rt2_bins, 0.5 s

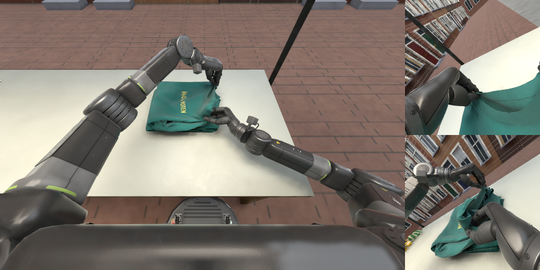R 464 -20 890, 17 96 -21, 99 -16 3, 2, tips 15 36 124, 19 55 124, 5 51 127, -13 47 122, -27 86 110. L 639 -62 919, 8 -20 -98, -37 90 -21, 0, tips 16 -40 125, 22 -50 126, 5 -46 125, -13 -47 122, -28 -49 110. Base. Head 0 54. Camera 102 -1 1327, 52 0 -85, 0 -100 0

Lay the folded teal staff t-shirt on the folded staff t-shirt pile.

0 128 128 128 128 128 128 255 128 128 128 128 128 128 128 128 128 128 128 128 128 128 128 133 107 109 143 133 124 255 128 128 128 128 128 128 128 128 128 128 128 128 128 128 128 128 128 128 128 128
